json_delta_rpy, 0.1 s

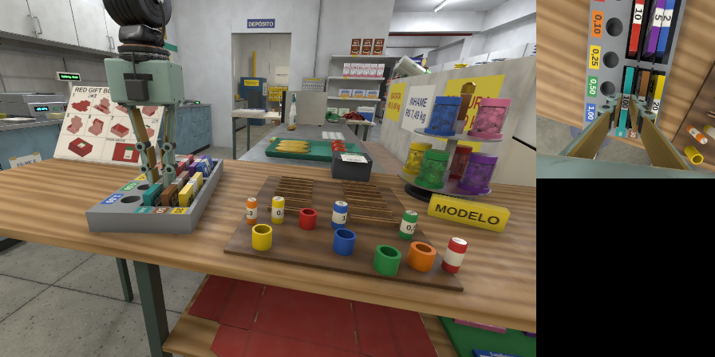R 653 -140 80, 0 0 -100, 22 -98 0, 19. Camera 189 -479 275, 92 17 -34, 20 -98 4

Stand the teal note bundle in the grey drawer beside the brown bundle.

{"arm": {"position": {"x": 0.1, "y": 0.0, "z": 7.2}}}
